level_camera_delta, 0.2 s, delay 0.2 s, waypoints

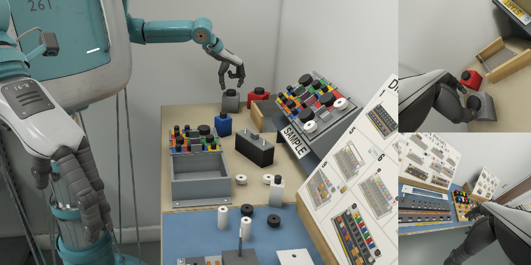R -147 240 302, 0 100 0, 77 0 -64, 96, tips 15 -12 123, 21 106 124, 4 106 125. L 111 415 1160, 0 100 0, -94 0 -34, 28, tips 15 -17 125, 15 -76 125, 7 -43 74. Base. Camera 512, 0 46 89, 100 1 0

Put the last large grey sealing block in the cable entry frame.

L500518500500501500501t500501500i500499501m500500499 B500500500
